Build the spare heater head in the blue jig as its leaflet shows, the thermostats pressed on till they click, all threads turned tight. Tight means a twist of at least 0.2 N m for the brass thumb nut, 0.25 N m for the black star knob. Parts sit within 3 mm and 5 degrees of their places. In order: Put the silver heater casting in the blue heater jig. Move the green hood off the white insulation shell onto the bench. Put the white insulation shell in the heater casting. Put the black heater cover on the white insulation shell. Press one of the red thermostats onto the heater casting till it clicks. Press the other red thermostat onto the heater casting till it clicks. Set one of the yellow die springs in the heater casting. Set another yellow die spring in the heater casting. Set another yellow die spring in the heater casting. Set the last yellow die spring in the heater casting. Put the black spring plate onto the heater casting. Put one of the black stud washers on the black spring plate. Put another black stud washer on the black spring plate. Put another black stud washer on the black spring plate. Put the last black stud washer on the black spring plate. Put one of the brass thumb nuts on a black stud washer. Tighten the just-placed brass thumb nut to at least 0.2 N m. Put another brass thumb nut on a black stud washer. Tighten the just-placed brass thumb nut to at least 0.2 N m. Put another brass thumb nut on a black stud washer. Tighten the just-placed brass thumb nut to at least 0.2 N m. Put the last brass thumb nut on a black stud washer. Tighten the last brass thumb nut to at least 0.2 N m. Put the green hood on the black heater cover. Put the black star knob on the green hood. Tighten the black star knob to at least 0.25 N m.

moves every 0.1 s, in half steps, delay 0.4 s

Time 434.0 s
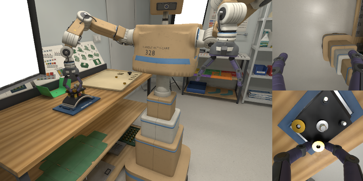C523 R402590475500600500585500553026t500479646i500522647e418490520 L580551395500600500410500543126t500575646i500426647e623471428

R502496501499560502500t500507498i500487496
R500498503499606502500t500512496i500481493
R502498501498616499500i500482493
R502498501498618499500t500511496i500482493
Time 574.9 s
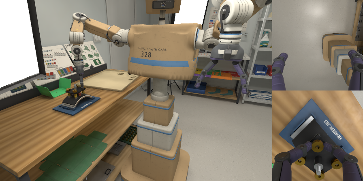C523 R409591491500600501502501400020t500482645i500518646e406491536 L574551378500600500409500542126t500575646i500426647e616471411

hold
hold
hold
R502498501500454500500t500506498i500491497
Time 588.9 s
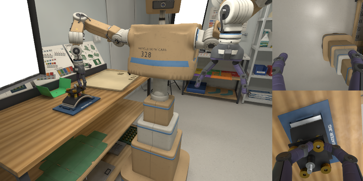C523 R409591491501600500571499430018t500484645i500519646e407491536 L574551378500600500409500542126t500575646i500426647e616471411

hold
Rt500498500
R503496502t500497500
R503480502
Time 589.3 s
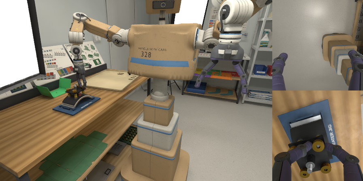C523 R409591491500600500571499430026t500480645i500522646e407490536 L574551378500600500409500542126t500575646i500426647e616471411

R502458504
R500448503i500501500
R502448501
R503466502
hold
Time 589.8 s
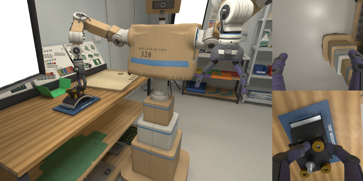C523 R409589491500600500571499430030t500476645i500523646e407489538 L573551378500600500409500542126t500575646i500426647e616471411

hold
hold
hold
hold
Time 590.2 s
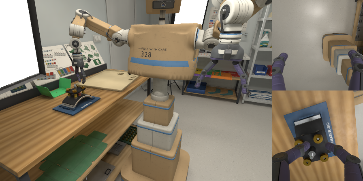C523 R409580491500600500571499430031t500476645i500524646e409485540 L574551378500600500409500542126t500575646i500426647e616471411

Rt500493503i500506502
Rt500479505i500521504
Rt500464504i500538503
Rt500460498i500542498
Ri500531496
Rt500484496
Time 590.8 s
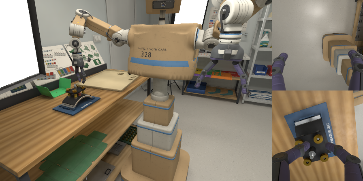C523 R409580491500600500571499430046t500468649i500531649e409485540 L574551378500600500409500542126t500575646i500426647e616471411

Rt500493498
hold
hold
R497482508500494500500
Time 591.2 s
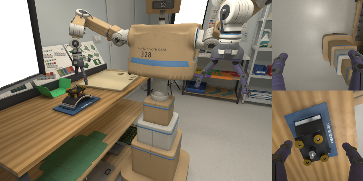C523 R409580491500600500571499430123t500430647i500570648e409485540 L574551378500600500409500542126t500575646i500426647e616471411

R487468518500484500500t500506500i500495500
R467464541499464502500t500513500i500489500
R451468563500446500500t500512500i500489500e520498557
R440478580500432500500t500510499i500490499e532478551
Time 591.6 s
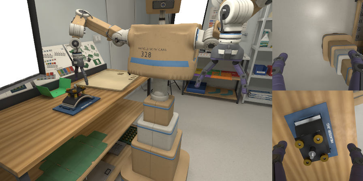C523 R409579492501600500572499431126t500425646i500573647e410485541 L574551378500600500409500542126t500575646i500426647e616471411

R434488585502428501500t500507500i500490499e533470537
R431492586502426504500t500505500i500490499e527476528
R430496587500424503500t500505500i500488500e522484521
R431498589500422503500t500506500i500487500
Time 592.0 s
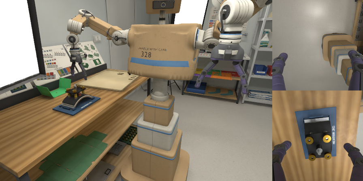C523 R401574500501600499589498454108t500438646i500562647e414483552 L574551378500600500409500542126t500575646i500426647e616471411

R430498590500422503500t500507500i500487500
R431496586502422504500t500508500i500488500
R431496586502424504500t500508500i500490500
R431500586502422504500t500508500i500495500
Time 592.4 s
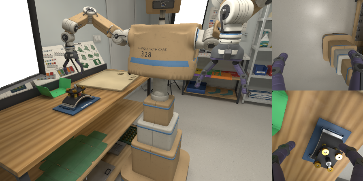C523 R387573518501600499600499505088t500445646i500550646e420480557 L574551378500600500409500542126t500575646i500426647e616471411

R434508585502424501500t500508500i500496500
R440522577502432501500t500508500
R448536566500442503500t500503500i500493499
R469540542500462503500t500514497i500476494
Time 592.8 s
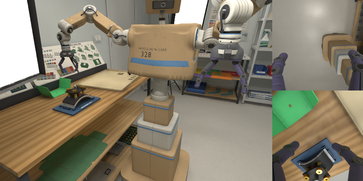C523 R370574538501600499578500562063t500456646i500535646e419479555 L573551378500600500409500542126t500575646i500426647e616471411

R487538520500480503500t500504499i500495499
R498522506t500502500i500506501
Ri500513503
hold
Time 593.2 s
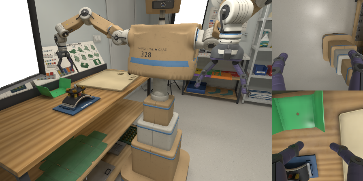C523 R360579550501600499549500587052t500462646i500531646e413485551 L573551378500600500409500542126t500575646i500426647e616471411

hold
R504514501
R504532501
R506550499
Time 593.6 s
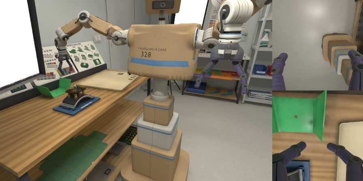C523 R359583552500600500545500590048t500467646i500531646e412487551 L574551378500600500409500542126t500575646i500426647e616471411

R504558501502500501500
R504562501
R504560501
R504552501
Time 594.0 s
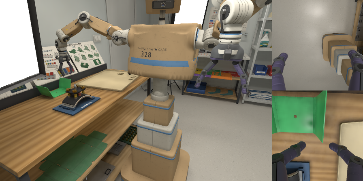C523 R359590552500600500545500589049t500466646i500533646e411491552 L573551378500600500409500542126t500575646i500426647e616471411

R504544501
R502532501
R503524502
R503510502
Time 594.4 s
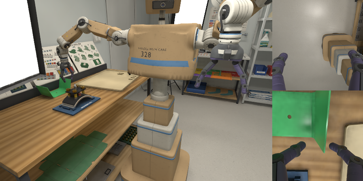C523 R359602552501600500545499589049t500466646i500533646e408500552 L573551378500600500409500542126t500575646i500426647e616471411

hold
hold
hold
hold
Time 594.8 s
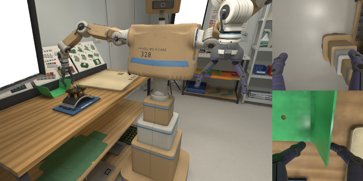C523 R359609552500600500545500589049t500466646i500533646e407504552 L573551378500600500409500542126t500575646i500426647e616471411

Rt500504500i500495500
hold
Rt500504500i500495500
Rt500504500i500495500
Rt500504500i500495500
Rt500504500i500495500
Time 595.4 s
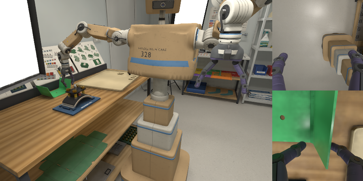C523 R359609552500600500545500589043t500470646i500529647e407504552 L573551378500600500409500542126t500575646i500426647e616471411

Rt500504500i500495500
Rt500504500i500495500
Rt500504500i500495500
Rt500504500i500495500
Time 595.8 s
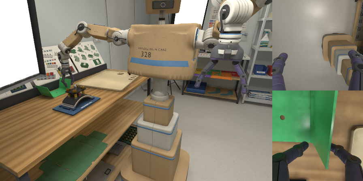C523 R359609552500600500545500589034t500474646i500524646e407504552 L573551378500600500409500542126t500575646i500426647e616471411

Rt500504500i500495500
Rt500504500i500495500
Rt500504500i500495500
Rt500504500i500495500
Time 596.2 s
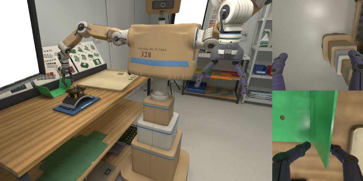C523 R359609552500600500545500589022t500479646i500518647e407504552 L573551378500600500409500542126t500575646i500426647e616471411

Rt500504500i500495500
Rt500504500i500495500
Rt500504500i500495500
Rt500504500i500495500
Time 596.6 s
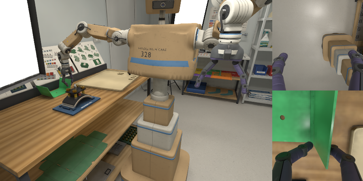C523 R359609552500600500545500589011t500484646i500512647e407504552 L573551378500600500409500542126t500575646i500426647e616471411

Rt500504501i500499500
Rt500504500
R500488500t500505500i500501499
R498474503t500504498i500492497
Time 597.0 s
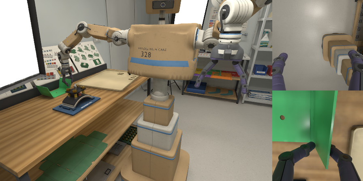C523 R359609552500600500545500589003t500489646i500508647e407504552 L573551378500600500409500542126t500575646i500426647e616471411

R495458506t500510495i500479490
R494448505t500516491i500468482
R494444505t500519489i500468480
R495444506i500470481
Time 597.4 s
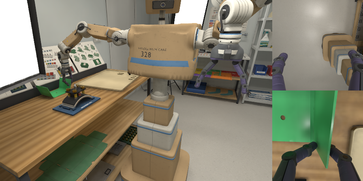C523 R359606552500600500545500589000t500493646i500509647e407503552 L573551378500600500409500542126t500575646i500426647e616471411

R496442505
R498442503500502500500
R500442503t500520489i500471482
R500442503
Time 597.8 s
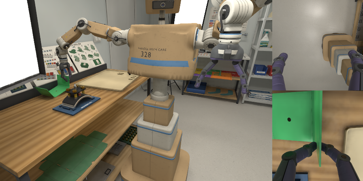C523 R357595553500600500545500590000t500492646i500506646e408497551 L573551378500600500409500542126t500575646i500426647e616471411

R503442502
R504444501
R504442501
R502442501t500522487i500473483
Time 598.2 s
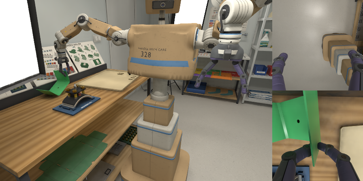C523 R356584553500600501545500589000t500491646i500505646e410490550 L573551378500600500409500542126t500575646i500426647e616471411

R502440501
R503440500
R503440500
R503442502
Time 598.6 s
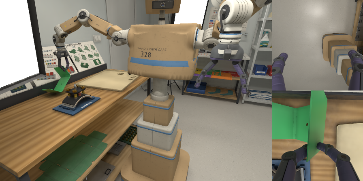C523 R356575553500600501545499589000t500491647i500505645e413484548 L573551378500600500409500542126t500575646i500426647e616471411

R503446502
R503450502i500473484
R502462501
hold
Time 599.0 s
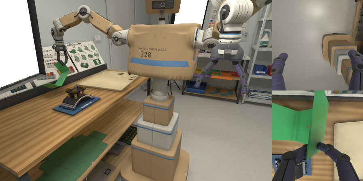C523 R356562553500600501545499589000t500491646i500505645e415478546 L573551378500600500409500542126t500575646i500426647e616471411

hold
hold
Ri500474485
R504494501498500503500
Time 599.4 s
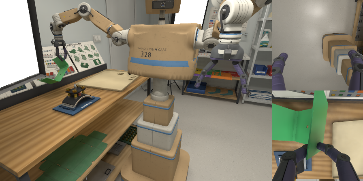C523 R356557553500600501545499589000t500491646i500505645e416476544 L573551378500600500409500542126t500575646i500426647e616471411

hold
R506494502
hold
hold
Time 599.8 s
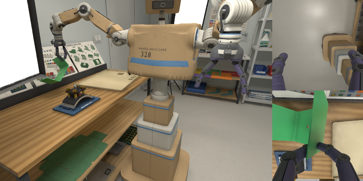C523 R356557553500600500545500589000t500491646i500505645e417476544 L573551378500600500409500542126t500575646i500426647e616471411

hold
B497500500
B490500500
B479500500
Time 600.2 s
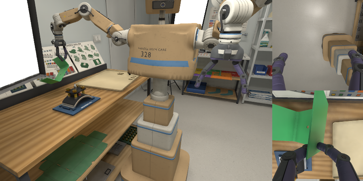C523 R356557553500600500545500589000t500491646i500505645e417475545 L573551378500600500409500542126t500575646i500426647e616471411

B467499499
Rt500523486i500475486 B455499499
B448499499
B440499499
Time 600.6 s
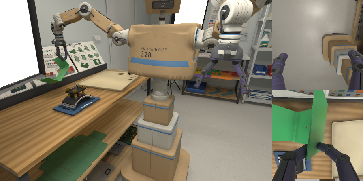C523 R358557556500600500545500589000t500491646i500505645e419475549 L575551381500600501409500542126t500575646i500426647e619471415

B434499499
B431499499
B430499498
B433499498
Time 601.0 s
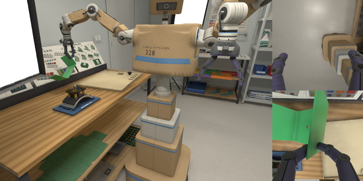C523 R367557577500600500546500589000t500491646i500505646e428475569 L583550401500600500410500543126t500575646i500426647e627471434

B434499499
B441499499
B447500499
B458500499
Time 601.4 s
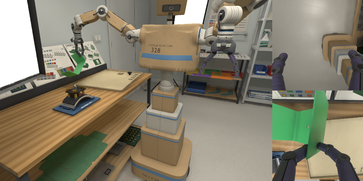C523 R380557607500600500546500589000t500491646i500505646e440475595 L596550430500600500410500543126t500575646i500426647e638471460

B467500499
B478499500
hold
Rt500524485i500476487
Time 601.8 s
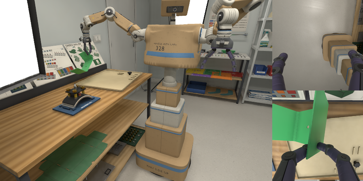C523 R389557626500600500546500589000t500491646i500505646e449475614 L605550448500600500410500543126t500575646i500426647e647471479

hold
hold
hold
hold
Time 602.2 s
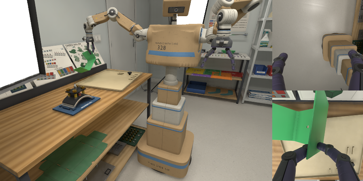C523 R390557629500600500546500589000t500491646i500505646e451475620 L606551451500600500410500543126t500575646i500426647e649471484

hold
hold
hold
hold
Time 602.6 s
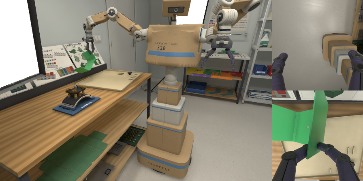C523 R391557629500600500546500589000t500491646i500505646e451475620 L606551451500600500410500543126t500575646i500426647e649471484

hold
R520494490499508502500
R534494478499516502500
R544492468499522502500
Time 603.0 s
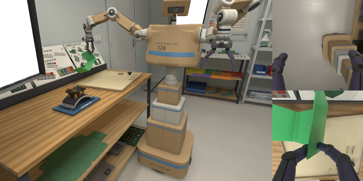C523 R390557629500600500546500589000t500491646i500505646e451475620 L606551451500600500410500543126t500575646i500426647e649471484

R550494463499524502500
R553494462497526500500
R553494462494530501500
R549496464490534503500
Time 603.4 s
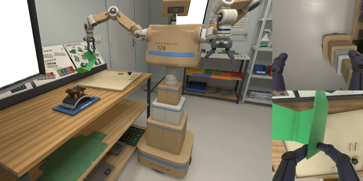C523 R397557624499600500556500583000t500491646i500505646e455472622 L606551451500600500410500543126t500575646i500426647e649471484

R545496466484538505500
R539498474479538504500
R532498481476538505500t500524485i500476488
R522500487475538506500
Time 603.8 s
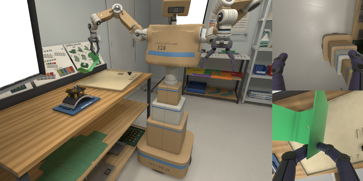C523 R407557616497600496573504568000t500491646i500505646e462469630 L606551451500600500410500543126t500575646i500426647e649471484

R518500489472536507500
R516498492471534506500
R516498492470534503500
R516500492469534502500
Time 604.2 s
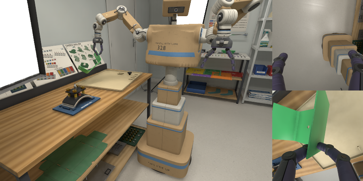C523 R412558612492598483587515547000t500491646i500505646e469472643 L606551451500600500410500543126t500575646i500426647e649471484

R514500491467534501500
R516500492468534499500
R517500490467532498500
R516500492468530496500
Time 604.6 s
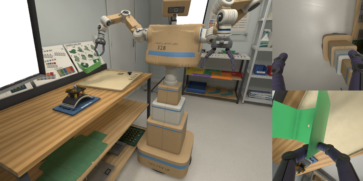C523 R415559609483592464596524516000t500491646i500506646e477480655 L606551451500600500410500543126t500575646i500426647e649471484

R516500492466528495500
R516500492466528495500e538568533
R516500492465528494500e533620537
R516502492464526491500e519672532
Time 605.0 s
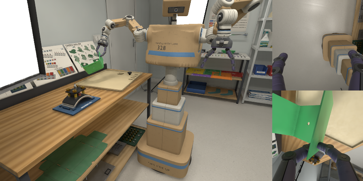C523 R417560606476583449597521488000t500491646i500506646e485491664 L606551451500600500410500543126t500575646i500426647e649471484

R516502492467524491500e500694503
R513502492472518491500e488666479
R510498493479514494500e481624468
R508496496490506497500e482564477
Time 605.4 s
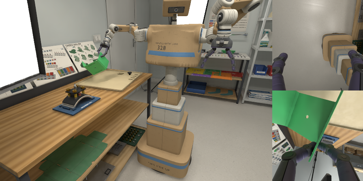C523 R420560604469569435593509465000t500492646i500506647e492515671 L606551451500600500410500543126t500575646i500426647e649471484

hold
R504494501500500500500
hold
R502496501
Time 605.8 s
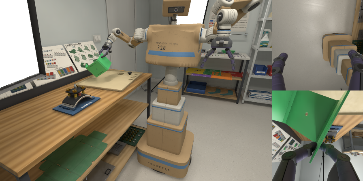C523 R421561602466562429590500456000t500492646i500506647e490541667 L606551451500600500410500543126t500575646i500426647e649471484

R500496500i500476488
R492498494500500503500t500522486i500478489e496490502
R484502485t500521487i500480490e492482504
R478506479t500520488i500481491e488480503
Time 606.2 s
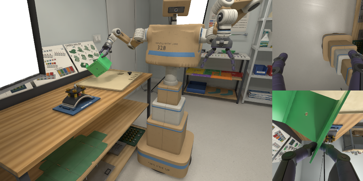C523 R421561602466562429590499456000t500492646i500506647e489541666 L606551451500600500410500543126t500575646i500426647e649471484

R475506476e486480502
R475506476498500503500t500519489i500481492
R477504478
R476504479t500518490i500482492
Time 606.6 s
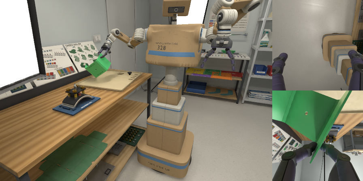C523 R417563599466562430590500456000t500492646i500507647e487539667 L606551451500600500410500543126t500575646i500426647e649471484

R475506476
R478510476
R487512478499500504500
R505516484
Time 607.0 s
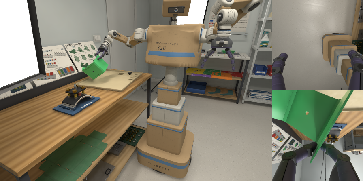C523 R411565594466561429590500457000t500492646i500507647e482537666 L606551451500600500410500543126t500575646i500426647e649471484

R521518488496500505500
R529520494
R532522497496500502500t500517490
R532520494
